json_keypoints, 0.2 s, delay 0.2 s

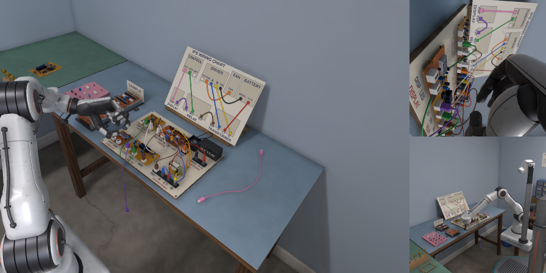R 534 259 924, 7 -90 -43, 99 2 12, 7, tips 24 46 155, 25 88 157, 9 62 105, -14 57 94, -30 55 84. Base. Camera 10 -487 1719, 62 42 -66, 63 -77 11
{"arm": {"points": [525.5, 367.5, 975.5, 520.0, 259.1, 922.5, 547.1, 259.5, 925.8], "thumb": [24.5, 46.1, 154.7], "index": [24.8, 87.6, 157.1], "middle": [9.1, 61.8, 105.5], "ring": [-13.8, 57.0, 93.9], "little": [-30.1, 55.2, 84.4]}, "base": [0.0, 0.0, 0.000]}

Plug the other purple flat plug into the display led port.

{"arm": {"points": [478.3, 373.2, 991.7, 482.1, 266.4, 935.2, 510.1, 269.0, 939.4], "thumb": [24.5, 45.1, 154.7], "index": [24.7, 86.9, 156.9], "middle": [8.8, 61.6, 105.1], "little": [-29.7, 55.1, 84.4]}}
